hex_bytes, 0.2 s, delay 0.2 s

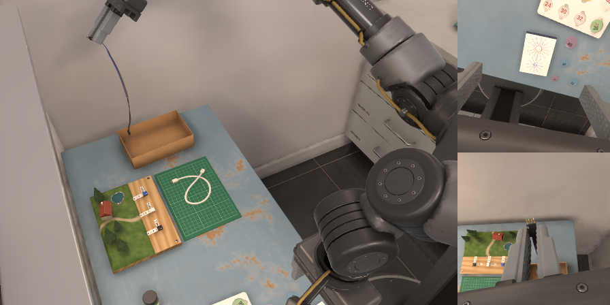R -285 444 741, -60 67 -44, -59 0 81, 9. L 132 585 223, 0 100 0, -50 0 87, 110. Camera 807, -1 74 67, 100 1 0

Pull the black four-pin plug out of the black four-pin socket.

800800800800800800FF2800800800800800800000
